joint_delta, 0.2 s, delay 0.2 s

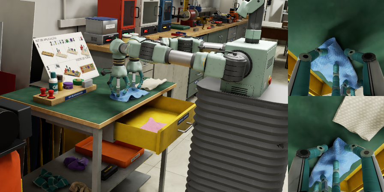R joints 89 1 -93 38 -122 108 2, 642 -49 831, -4 0 -100, -100 0 4, 50, tips 0 -33 146, 29 16 147, -29 16 147. L joints 93 7 -106 42 -107 101 2, 648 99 830, -4 0 -100, 100 0 -4, 50, tips 0 33 146, 29 -16 147, -29 -16 147. Torso joints 262. Base. Camera -271 1581 1382, 44 -85 -31, -88 -48 6

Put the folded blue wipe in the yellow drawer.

R488501501502498487507499t500500500i500501500m500500500 L486500501498498486506499t500500501i500500500m500500500 B500500500
